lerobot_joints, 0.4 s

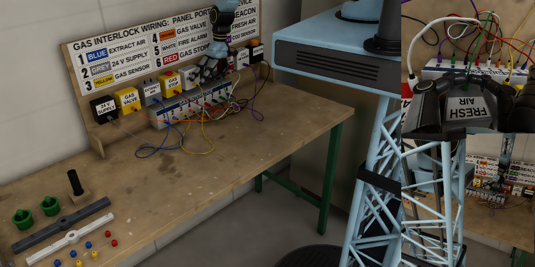R joints 27 68 14 84 -7 30 -107, 773 -181 148, 4 17 -98, -2 99 17, 0, tips 0 -13 158, 30 126 155, 0 9 160, -30 127 155. Torso joints 831. Base. Camera -261 834 757, 65 -55 -53, -69 -72 -9
{"j1.pos": 27.5, "j2.pos": 68.3, "j3.pos": 14.2, "j4.pos": 84.0, "j5.pos": -6.6, "j6.pos": 29.8, "j7.pos": -107.4, "grip.pos": 0, "thumb_x.pos": 0.0, "thumb_y.pos": -13.5, "thumb_z.pos": 158.4, "index_x.pos": 30.3, "index_y.pos": 126.1, "index_z.pos": 155.3, "middle_x.pos": 0.0, "middle_y.pos": 9.1, "middle_z.pos": 159.8, "ring_x.pos": -30.3, "ring_y.pos": 127.0, "ring_z.pos": 154.8, "t1.pos": 830.8, "forward.pos": 0.0, "left.pos": 0.0, "turn_left.pos": 0.0}

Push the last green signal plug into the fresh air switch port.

{"j1.pos": 27.6, "j2.pos": 68.3, "j3.pos": 14.2, "j4.pos": 84.0, "j5.pos": -6.6, "j6.pos": 29.9, "j7.pos": -107.4, "grip.pos": 14, "thumb_x.pos": 0.0, "thumb_y.pos": -24.6, "thumb_z.pos": 157.3, "index_x.pos": 30.3, "index_y.pos": 125.1, "index_z.pos": 157.3, "middle_x.pos": 0.0, "middle_y.pos": 24.3, "middle_z.pos": 159.7, "ring_x.pos": -30.3, "ring_y.pos": 125.0, "ring_z.pos": 156.8, "t1.pos": 830.9, "forward.pos": -0.3, "left.pos": 0.0, "turn_left.pos": 0.0}
